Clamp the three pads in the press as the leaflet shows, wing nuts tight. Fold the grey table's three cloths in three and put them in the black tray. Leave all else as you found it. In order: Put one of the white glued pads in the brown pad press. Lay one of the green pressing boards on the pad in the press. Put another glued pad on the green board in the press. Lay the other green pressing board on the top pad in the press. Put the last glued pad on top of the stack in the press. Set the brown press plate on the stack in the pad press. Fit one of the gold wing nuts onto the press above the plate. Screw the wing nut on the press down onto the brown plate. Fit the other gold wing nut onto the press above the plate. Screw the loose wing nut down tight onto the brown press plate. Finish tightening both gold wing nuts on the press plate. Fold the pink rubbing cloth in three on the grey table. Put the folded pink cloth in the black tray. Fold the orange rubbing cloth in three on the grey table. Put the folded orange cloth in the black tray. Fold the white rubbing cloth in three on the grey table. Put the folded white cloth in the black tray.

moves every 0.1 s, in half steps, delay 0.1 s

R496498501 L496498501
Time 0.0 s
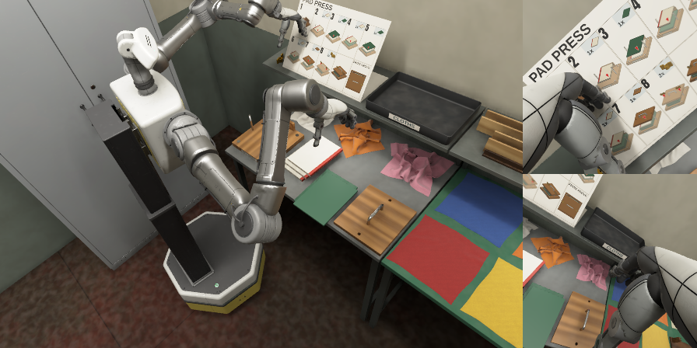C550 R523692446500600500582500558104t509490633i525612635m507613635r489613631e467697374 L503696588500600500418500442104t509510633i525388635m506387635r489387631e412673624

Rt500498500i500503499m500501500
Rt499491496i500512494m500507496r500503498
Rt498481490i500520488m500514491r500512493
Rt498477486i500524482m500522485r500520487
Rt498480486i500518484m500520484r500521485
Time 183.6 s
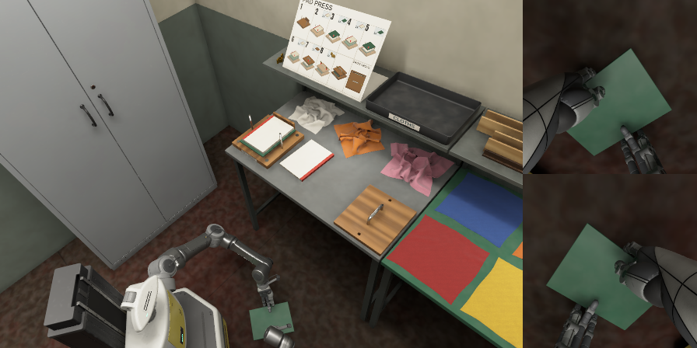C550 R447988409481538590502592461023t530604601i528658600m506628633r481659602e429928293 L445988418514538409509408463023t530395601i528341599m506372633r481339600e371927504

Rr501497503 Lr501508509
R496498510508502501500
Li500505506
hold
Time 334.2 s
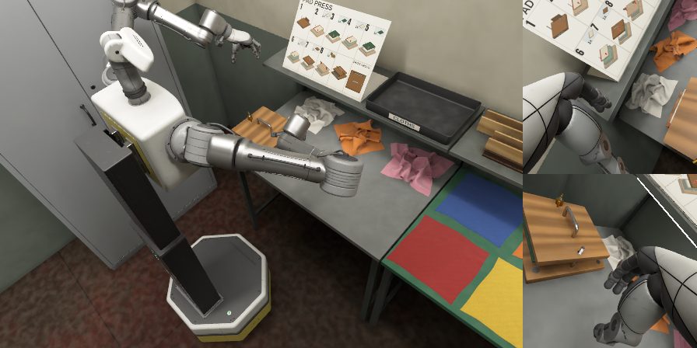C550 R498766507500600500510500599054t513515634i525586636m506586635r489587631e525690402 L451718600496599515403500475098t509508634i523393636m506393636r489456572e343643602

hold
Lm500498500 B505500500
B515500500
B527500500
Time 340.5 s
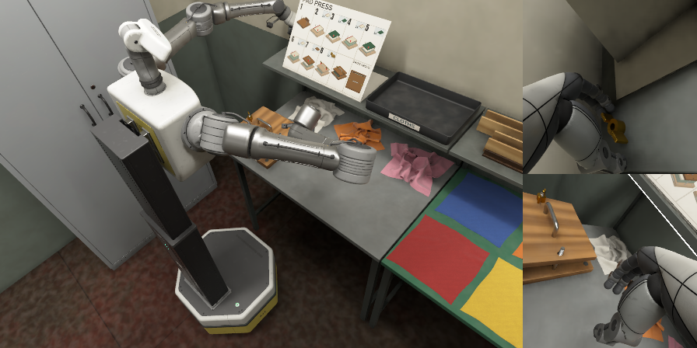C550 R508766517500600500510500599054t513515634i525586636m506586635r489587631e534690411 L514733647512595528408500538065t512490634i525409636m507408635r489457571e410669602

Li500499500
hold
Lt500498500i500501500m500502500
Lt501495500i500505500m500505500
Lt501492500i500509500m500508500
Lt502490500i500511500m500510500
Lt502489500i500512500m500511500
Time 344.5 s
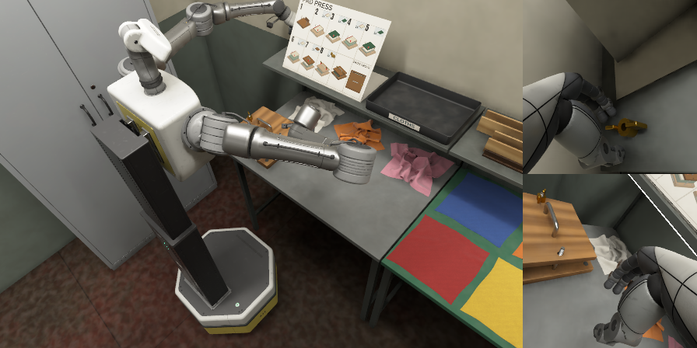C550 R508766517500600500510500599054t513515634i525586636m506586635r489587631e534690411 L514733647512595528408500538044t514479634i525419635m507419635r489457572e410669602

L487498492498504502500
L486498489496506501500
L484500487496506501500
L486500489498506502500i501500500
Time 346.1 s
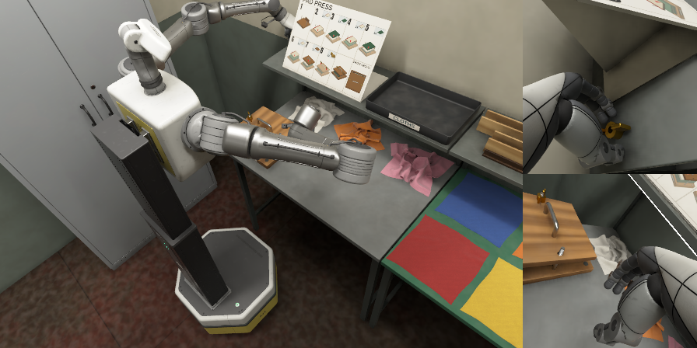C550 R508766517500600500510500599054t513515634i525586636m506586635r489587631e534690411 L509733642512597523411501546039t514477634i525420635m507422635r489457572e405670605

Lt502489500i500512500m500511500
Lt501496500i500510500m500505500
Lt500501500i500505500m500500499
Lt500498499i500500499m500503499
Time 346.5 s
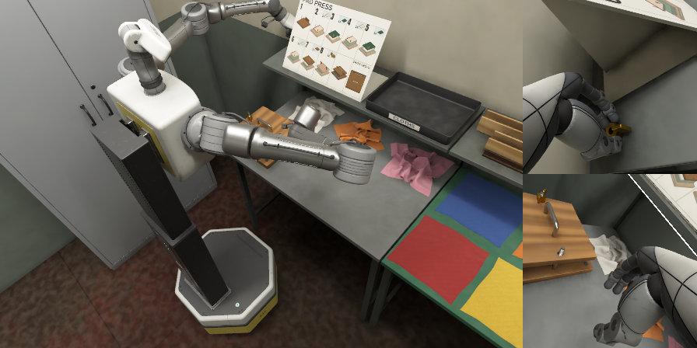C550 R508766517500600500510500599054t513515634i525586636m506586635r489587631e534690411 L510733642512597522411501546018t516467635i525433636m507432636r489457572e405670605

Lt501492498i500501499m500505498r500500498
Lt501488497i500503499m499507498r500500497
Lt501487497i499505499m499507498r500500497
Lt501489497r500500497
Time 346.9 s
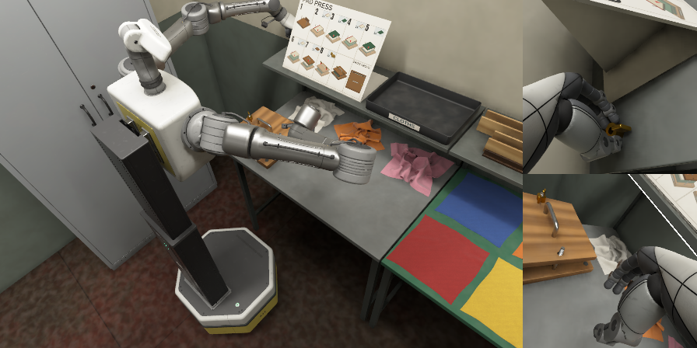C550 R508766517500600500510500599054t513515634i525586636m506586635r489587631e534690411 L509733642512597523411501546016t516465634i526433635m507432636r489457569e405670605

Lt501490497m500508497r500500497
Lt501490497r500500497
Lt500490497r500499497
Lt500490497r500499497
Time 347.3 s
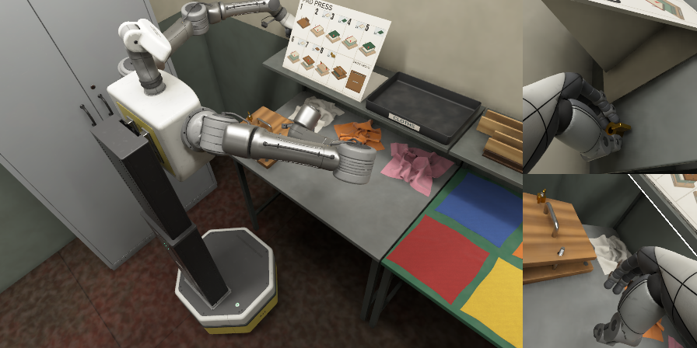C550 R508766517500600500510500599054t513515634i525586636m506586635r489587631e534690411 L509733642512597523411500546016t516465634i525434635m506433636r489457566e405670605

Lt500489497r500499497
L494498499t500489497r500499497
L492492499t500489497
L490486498t500489497r500499498
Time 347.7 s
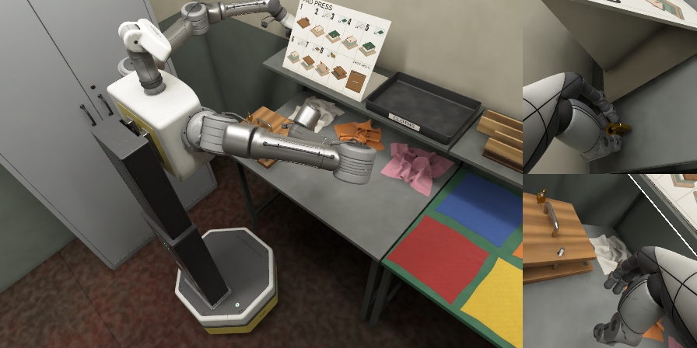C550 R508766517500600500510500599054t513515634i525586636m506586635r489587631e534690411 L509733642512597523411500546016t516465634i525434635m507433636r489455562e405669605

L490480498t500492498i500503499m500506498r500499499
L488476498t500493498i500502499r500499499
L488476498t500493498
L490478498t500492498
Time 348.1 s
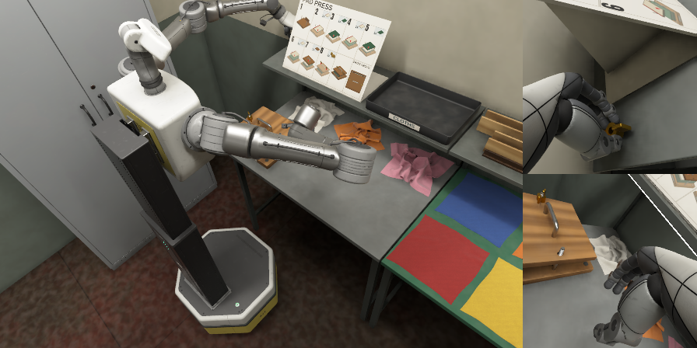C550 R508766517500600500510500599054t513515634i525586636m506586635r489587631e534690411 L508729642512597523411500546016t516465634i526434635m507433636r489454560e402667606

Lt500490497i499503499
Lt500489497i499504499m500507497
L496498497t500489497
Lt500489497
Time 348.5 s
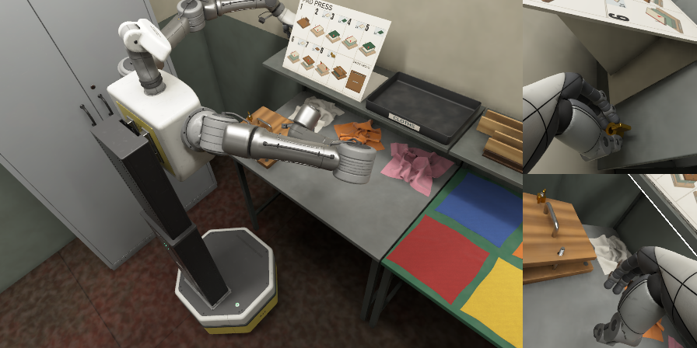C550 R508766517500600500510500599054t513515634i525586636m506586635r489587631e534690411 L507728642512597523411500546016t516465634i525434635m507433636r489454560e402666607

R500498498 L492496499t500489497
R512498492500496500500 L480490499t500489497
R523500484500494500500 L465486500t500489497e476486510
R532500479500492500500 L452482496t500489497
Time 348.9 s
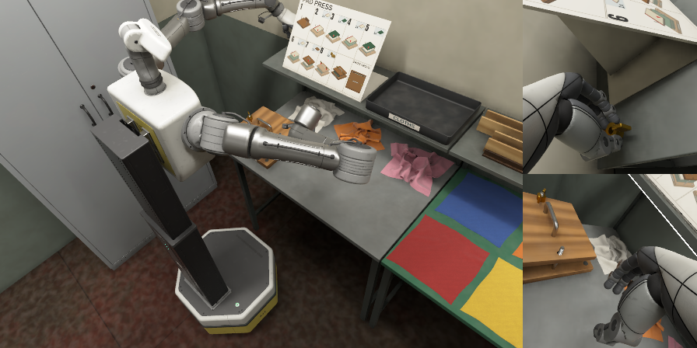C550 R510766516500600500509500600054t513515634i525586636m506586635r489587631e534688410 L505727642512597523411500546016t516465634i525434635m507433636r489454560e398664608

R539500476500490500500 L442480486t500489497
R543502473500488500500 L431480474t500489497
R547502471500488500500 L425484463t500489497
R547502471500490500500 L425488451t499489497e425462512
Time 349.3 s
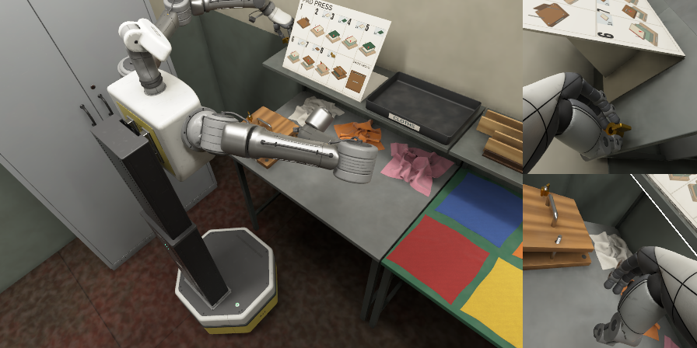C550 R519766511500600500501500600054t513515634i525586636m506586635r489587631e533680405 L493723639512596523411500546016t516465634i525434635m507433636r489454560e382658613

R547502471500490500500 L426492443t499489497
R548502470500488498500 L429494437500496502500t499489497
R545502471500488498500 L432496436500490502500t499489497
R543502475500490500500 L434500432498486502500t499489497
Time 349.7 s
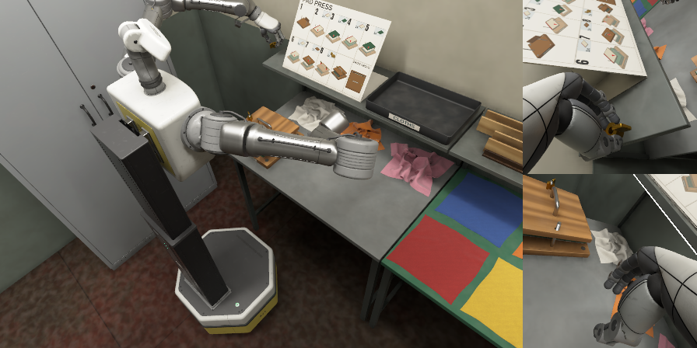C550 R528767506500600500494500600054t513515634i525586636m506586635r489587631e533674403 L480722629512596524411500545016t516465634i525434635m507433636r489454560e369651613

R538502478500492500500 L437502431498484500500t499489497
R534500481498494500500 L439506427498480500500t499489497
R527498482498494498500e505464521 L442506425498478500500t499489497
R521498485500494500500e505468521 L444510424498478500500t499489497
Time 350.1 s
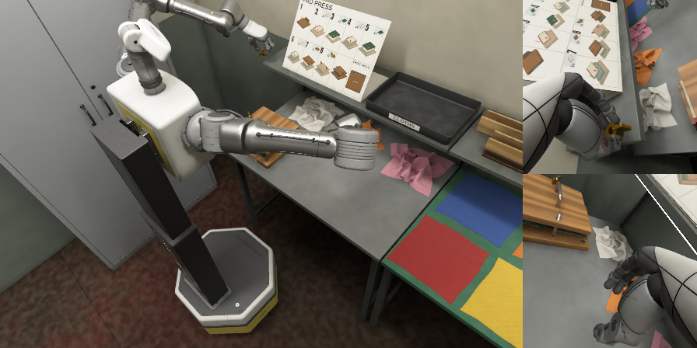C550 R536768501500600500487500599054t513515634i525586636m506586635r489587631e533667404 L468723615509596525406500534016t516465634i525434635m507433636r489454560e356646612

R516500489500496500500e505478521 L454514423498476500500t499489497
R507500495498498500500 L469528420498472502500t499489497i500503499
L489536421500470502500t499489497
L509544424500470500500t499489497
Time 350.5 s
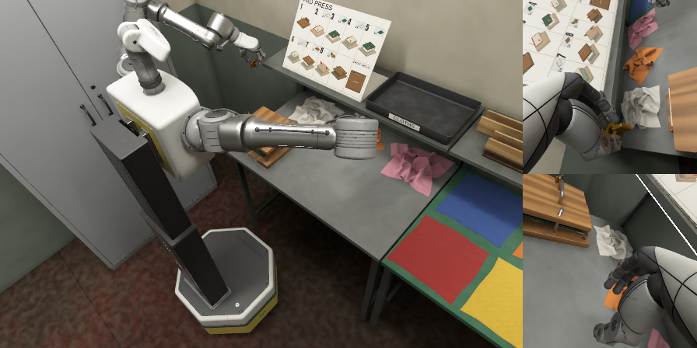C550 R540768499500600500484500599054t513515634i525586636m506586635r489587631e533662407 L458727597503597526401500514016t516465634i526434635m507433636r489454560e351655614

L522550427500472500500t499489497
L526552427500472500500t499489497e590560509
L524552427500470500500t499489497e599562501
L524552427500470498500t499489497e605562491
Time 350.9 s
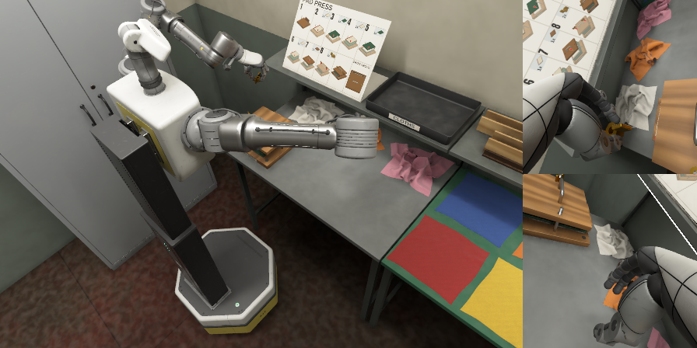C550 R540768499500600500484500599054t513515634i525586636m506586635r489587631e533662407 L462738582498597526400500493016t516465634i526434635m507433636r489454560e369667616

L526550429500470498500t499489497
L530550430500472500500t499489497
L532550430500472500500t499489497
L534550431500472500500t499489497
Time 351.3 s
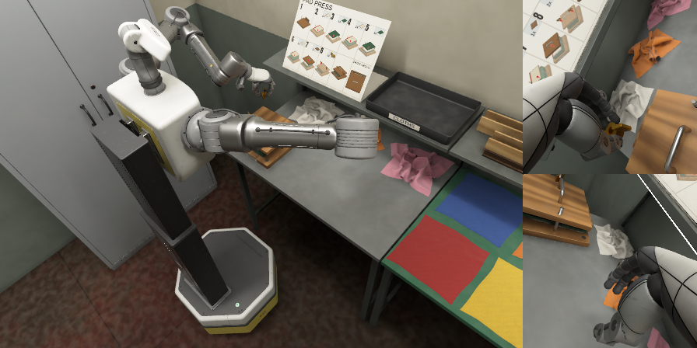C550 R540768499500600500484500599054t513515634i525586636m506586635r489587631e533662407 L469749568493597524404500472016t516465634i526434635m507433636r489454560e391681611

L536548433502472500500t499489497e602558450
L535548435502472500500t499489497e597554443
L533548439500474500500t499489497e583554441
L525552449500480500500t499489497e562554448
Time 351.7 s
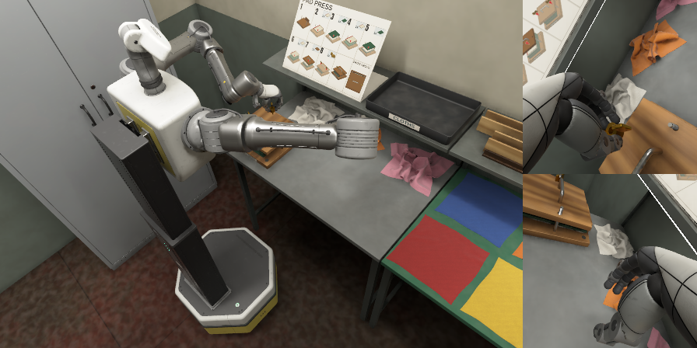C550 R541768499500600500484500599054t513515634i525586636m506586635r489587631e533662407 L476759554488597523412500453016t516465634i526434635m507433636r489454560e410693600

L518554463500486500500t499489497e542550456
L510554477500490498500t499489497e524544467
L504550487500494498500t499489497
L499544494t499489497
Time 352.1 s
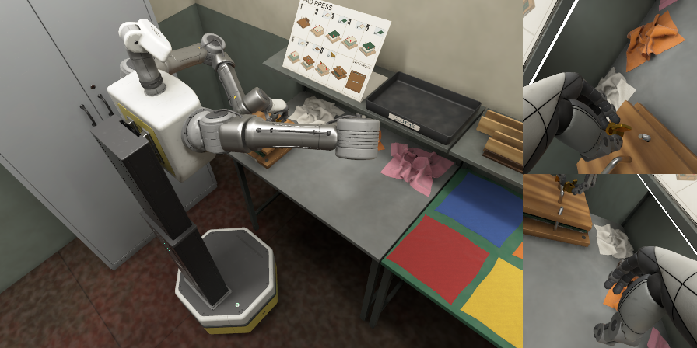C550 R541768499500600500484500599054t513515634i525586636m506586635r489587631e533662407 L480769547485597521417500444016t516465634i526434635m507433636r489454560e416701594

L496536497t499489497
L498526502t499489497
R496498499 L498518502t499489497
L496510499t499489497
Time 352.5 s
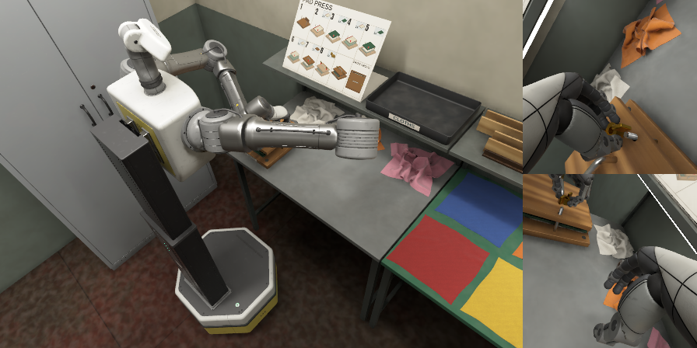C550 R541768499500600500484500599054t513515634i525586636m506586635r489587631e533662407 L481778547485597521417500443016t516465634i526434635m507433636r489454560e416707591

Lt499489497
Lt499489497
Lt499489497i499503499
Lt499489497
Lt499489497
R493498503 L498498502t499489497
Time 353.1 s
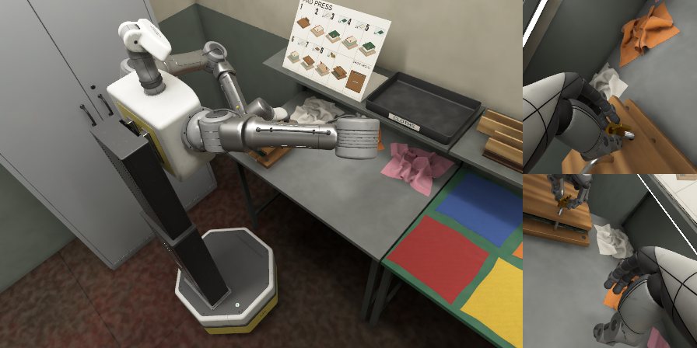C550 R541768499500600500484500599054t513515634i525586636m506586635r489587631e533662407 L480779546486597521417500444016t516465634i526434635m507433636r489454560e416707591

R491498503 L500498502t499489497
Lt499489497
Lt499489497
Lt499489497
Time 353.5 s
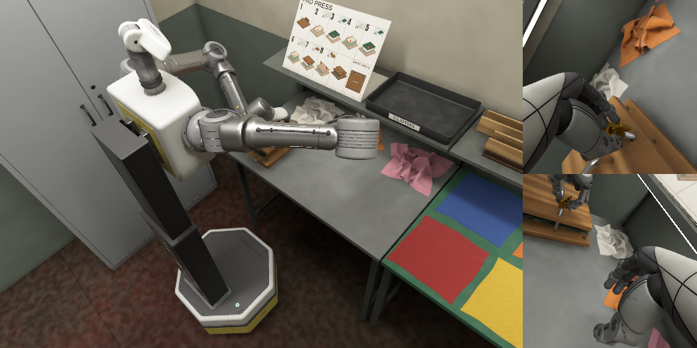C550 R540768499500600500484500599054t513515634i525586636m506586635r489587631e533662407 L481779547486597521417500444016t516465634i526434635m507433636r489454560e416707591

Lt499489497
L494500499500500498500t499489497
L492504497503500494500t498489497
L492504497503500492500t498489497
Lt498489497
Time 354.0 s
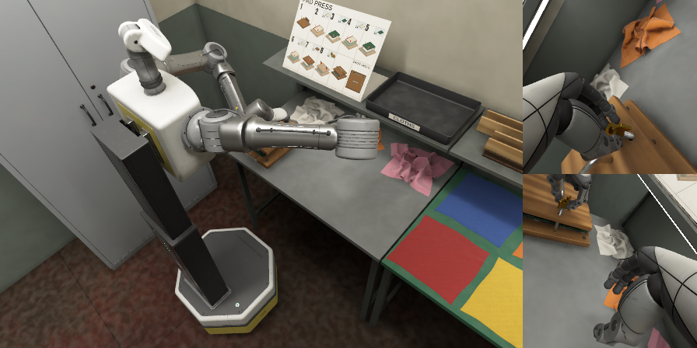C550 R540768499500600500484500599054t513515634i525586636m506586635r489587631e533662407 L480780546489597523417504444016t516465634i526434635m507433636r489454560e415708591

L496502499t498489497
L498504502t498489497
L498504500t498489497
R496498501 L496504499t498489497
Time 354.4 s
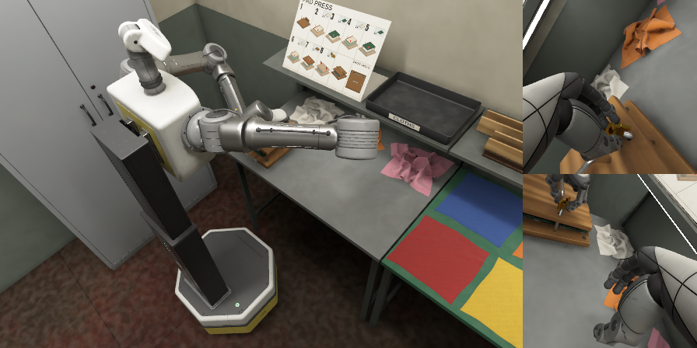C550 R540768499500600500484500599054t513515634i525586636m506586635r489587631e533662407 L480781547489597523418504444016t516465634i526434635m507433636r489454560e415709591

L496504499t498489497
L498504500t498489497
L498504500t498489497
Lt498489497e504496499
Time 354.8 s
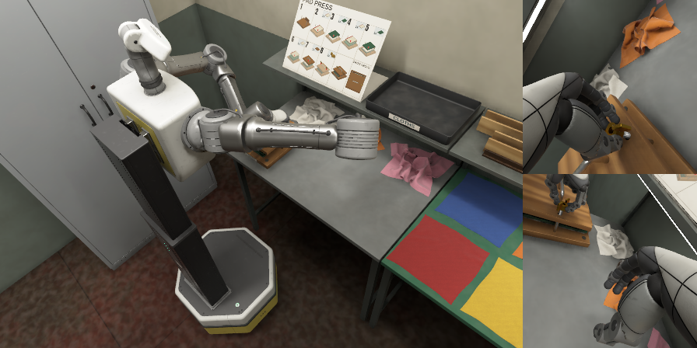C550 R540768499500600500484500599054t513515634i525586636m506586635r489587631e533662407 L480782546489597523417504444016t516465634i526434635m507433636r489454560e415710591

L496502499t498489497
L498500500t498489497
Lt498489497
Lt498489497
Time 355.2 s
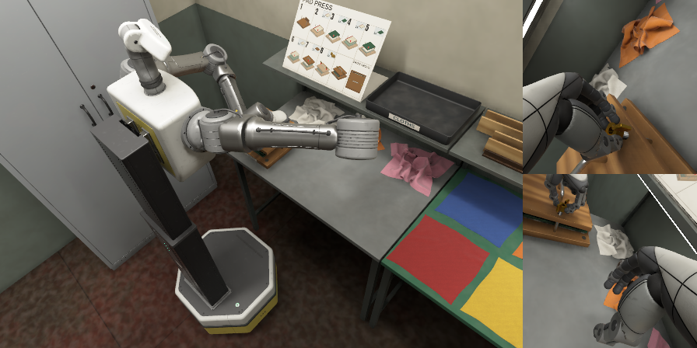C550 R540768499500600500484500599054t513515634i525586636m506586635r489587631e533662407 L480782546489597523417504444016t516465634i526434635m507433636r489454560e415709591

Lt498489497
L496500501t498489497
L498504502t498489497
L498506502t498489497
L498506500t498489497
L496508499t498489497
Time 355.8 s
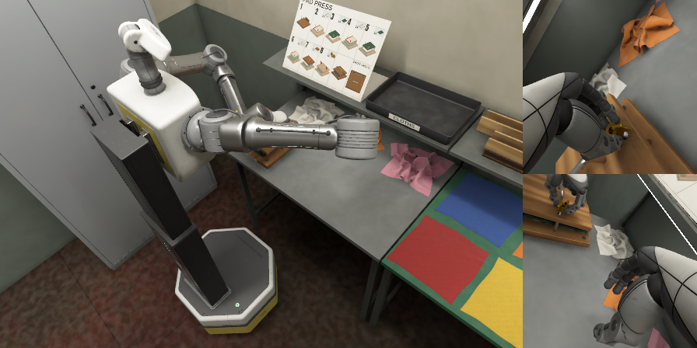C550 R540768499500600500484500599054t513515634i525586636m506586635r489587631e533662407 L480784547489597523417504444016t516465634i526434635m507433636r489454560e415710590

L496508499t498489497
L498506502t498489497
L498504502t498489497
L496502499t498489496
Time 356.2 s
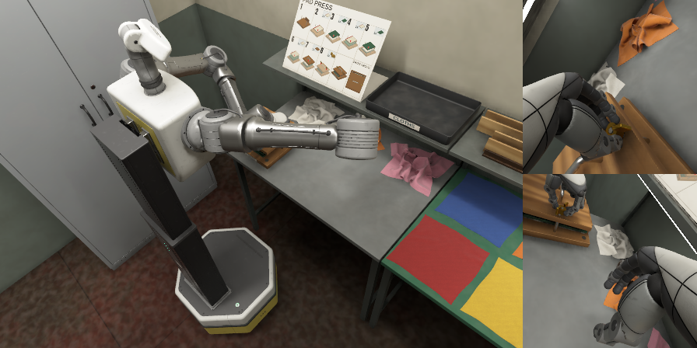C550 R540768499500600500484500599054t513515634i525586636m506586635r489587631e533662407 L480785547489597523417504444016t516466634i526434635m507433636r489454560e415711590

L498502500t498489496m500507497
L498502502t498489497
Lt498489497
Lt498489497i499502500
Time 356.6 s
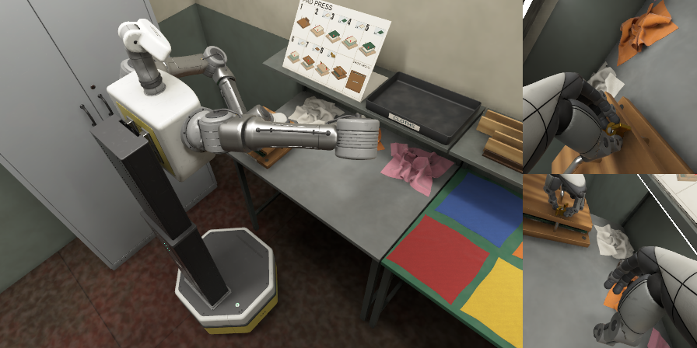C550 R540768499500600500484500599054t513515634i525586636m506586635r489587631e533662407 L480786547489597523417504444016t516466634i525434635m507433635r489454560e415711590

Lt498489497
Lt498489497
L496502499500510500500t498489497
L496502499500524500500t498489497
L494500501500536500500t498489497e488472522
L494500501500540500500t498489497i500503499
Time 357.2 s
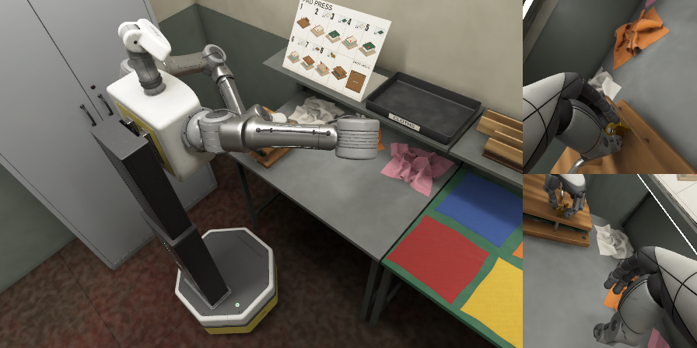C550 R540768499500600500484500599054t513515634i525586636m506586635r489587631e533662407 L480786546492597524410504456016t516465634i525434635m507433635r489454560e413708593

L494502501498540500500t498489497
L496502501498538500500t498489497e482472525
L496500501498538500500t498489497
L496500501500540500500t498489497
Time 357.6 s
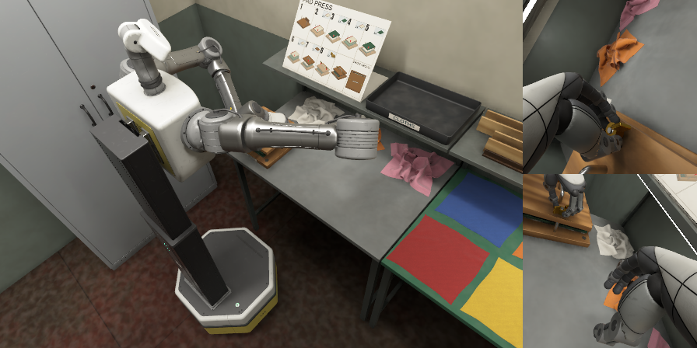C550 R540768499500600500484500599054t513515634i525586636m506586635r489587631e533662407 L480786547499597525402504482016t516465634i526434635m507433635r489454560e409703597

L496502501500540500500t498489497
L496502501498540500500t498489497e483472519
L495500503498540500500t498489497
L495500503500540500500t498489497
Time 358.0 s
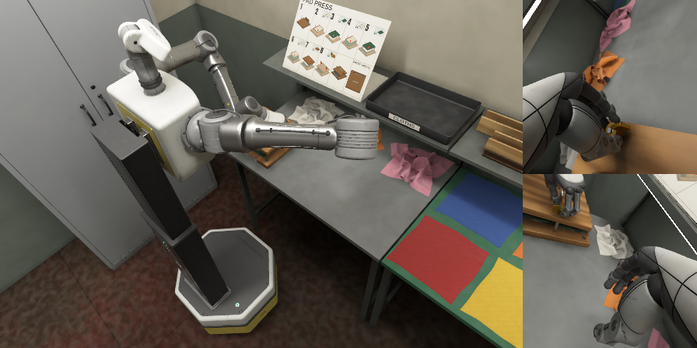C550 R540768499500600500484500599054t513515634i525586636m506586635r489587631e533662407 L480786547506597525401504510016t516466634i526434635m507433635r489454560e406697602

L495502503500540500500t498489497
L496502501498540500500t497489497e486476514
L495500503498538500500t497489497
L495500503498538500500t497489497
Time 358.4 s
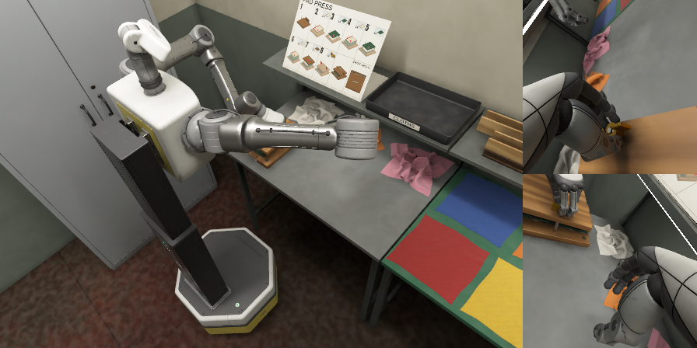C550 R540768499500600500484500599054t513515634i525586636m506586635r489587631e533662407 L480786547513597522407504537016t516465634i526434635m507433635r489454560e403692604

L498502502498530500500t497489497
L498500502t497489497
L498500502500504500500t497489497
Lt497489497
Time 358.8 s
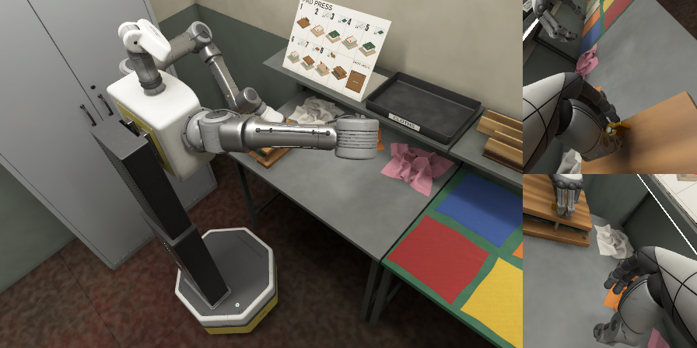C550 R540768499500600500484500599054t513515634i525586636m506586635r489587631e533662407 L480786547515597520413504549016t516465634i526434635m507433635r489454560e401690605

Lt497490497
Lt499495499i500501500m500503499
Lt500501500i500499500m500500501
Lm500499500
Li500499500
L498498500t500501500i500499500m500499499
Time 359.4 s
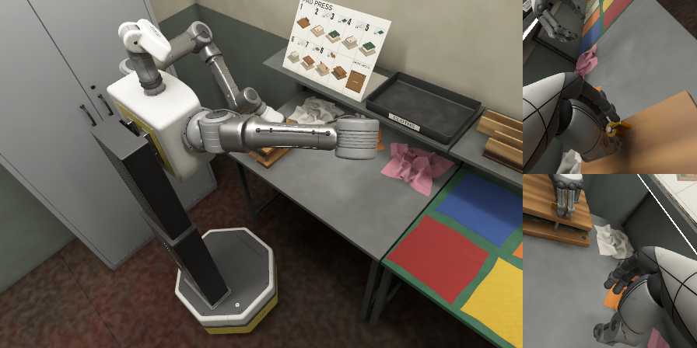C550 R540768499500600500484500599054t513515634i525586636m506586635r489587631e533662407 L480786547515597520413504549019t516467634i526432635m507432636r489454560e402690605

Lt500501500i500498500m500498500
Lt499505500i500494500m500494500r500500501
Rt500503501i500505500m500501500 Lt499507500i500493500m500493500r500502505
Rt504523501i501517499m500513502r500505500 Lr500503507
Rt509552493i503545488m500541499r499518500 Lr500502507
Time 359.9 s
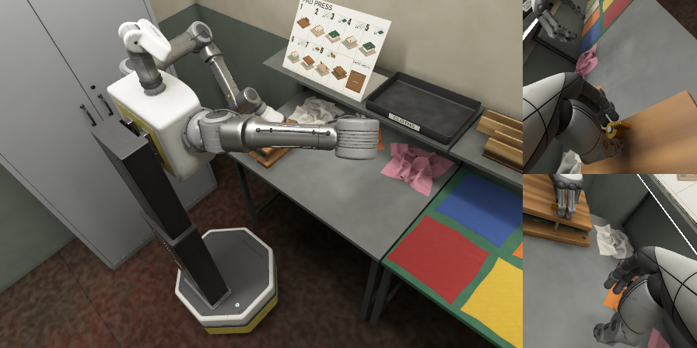C550 R540768499500600500484500599054t513516634i525587636m506586635r489587631e533662407 L480786547515597520413504549029t515471634i526427635m507426635r489454562e402690605

Rt515575474i503554477m499563486r496543494 Lr500501506
Rt514566467i502542478m498560476r493556480
Rt508537476i501525480m498537477r494546476
Rt503513489i501513488r497521486 Lr500500501
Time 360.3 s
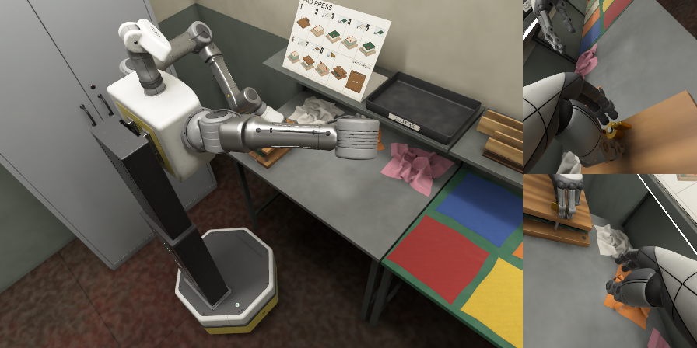C550 R540768499500600500484500599040t528595611i528646614m505656620r483639620e533662407 L480786547515597520413504549034t514475634i526425635m507424635r489457570e402690605

Rt500502498i499503498m500503497
Rt499493501i493477519m499476517r500490508
Rt497478497i490441533m499425521r502446520
Rt494458487i492413524m501393486r506404495
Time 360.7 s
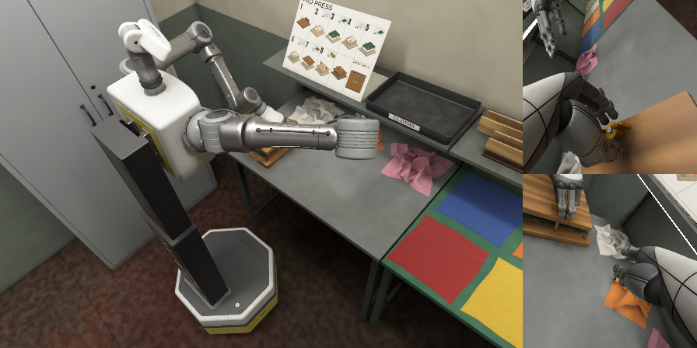C550 R540768499500600500484500599031t529598605i524640620m504649624r482644616e533662407 L480786547515597520413504549034t514475634i526425635m507424635r489457571e402690605

Rt495457483i497428509m503414454r507409455
Rt497471486i501454497m503460453r504449446
Rt499488492
Rt500496497m500498492
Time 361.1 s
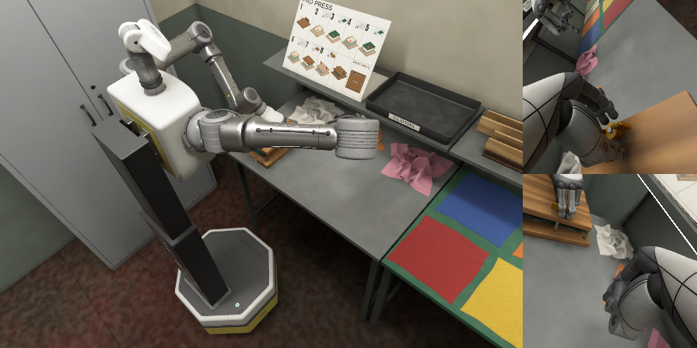C550 R540768499500600500484500599000t523553589i519557636m507547587r489543579e533662407 L480786547515597520413504549034t514475634i526425635m507424635r489457571e402690605

Rt500496498i500496499m500500495r500500494
Ri500497499 L498486500
Ri500499500r500501497 L498466500
Rm500500499 L496444501e505446505
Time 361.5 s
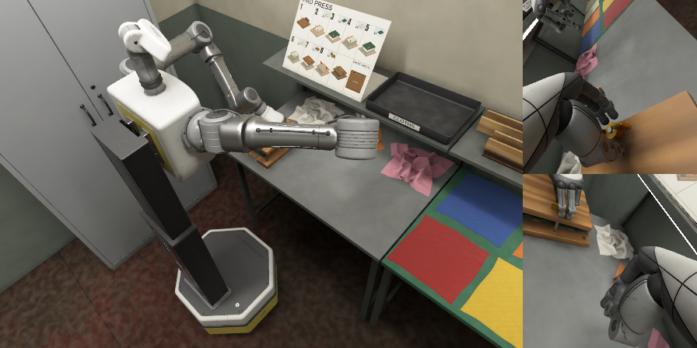C550 R540768499500600500484500599000t523548587i519551634m507547581r489543572e533662407 L480784547515597520413504549034t514475634i526425635m507424635r489457571e402688606

L493430505498496500500e501436506
R489498504500502500500 L488436512496486501500e488446510
R477496516500508500500e504508503 L478456521493476503500e475470514
R463496528500514500500e500548488 L471476530491470503500e465490514
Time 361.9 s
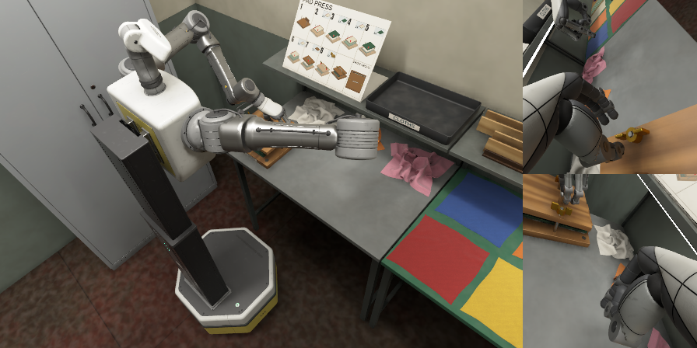C550 R539768500500600500485500599000t523548587i519552635m507547580r489544572e533663407 L478772548514597519410504544034t514475634i526425635m507424635r489457571e399677608

R452494534500518500500e499566484 L468488533489466502500e463504514
R449496536500522498500e500568488 L468496533489466502500e461510514
R446492544502524498500e503562507 L468496531489466502500e468508511
R444494545502526500500 L468496531491466503500e468504511
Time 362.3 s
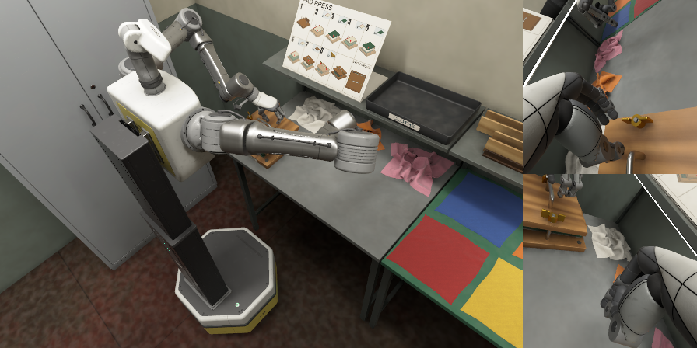C550 R530767507500600499499501600000t523548587i519552635m507547580r489544572e533676405 L472770555508599514402505521034t514475634i526425635m507424635r489457571e390678611

R444494545502526500500 L470496532491466503500
R442494545502526498500 L470494533491466503500
R441494547500524498500 L468494533489466502500
R441496547500524500500 L468496531489466502500
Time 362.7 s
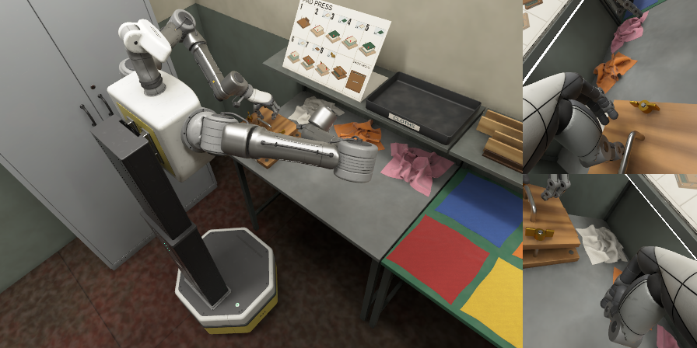C550 R519766517500600500518500598000t523548587i519552635m507547580r489544572e535688411 L466769561503600508400504496034t514475634i526425635m507424635r489457571e382679614

R441500547500522500500 L468496531491466503500
R442506545500518500500 L466498533491466503500
R442508543500516498500e499552569 L464498532493466503500e469500505
R442510543500516498500e496550572 L458504533496466501500e469502505
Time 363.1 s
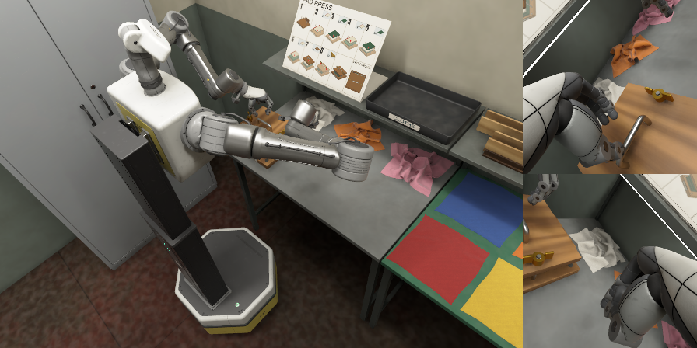C550 R507767526500600500532500595000t523548587i519552635m507547580r489544572e535700424 L460768568501600501404501471034t514475634i526425635m507424635r489457571e375680615

R442510543500514498500e491550576 L454508533498466500500
R444510543500514500500e487552575 L450512532500466500500
R444508545500514500500e483548576 L450514532500466500500
R444510543500514500500e479546578 L450514530500466500500
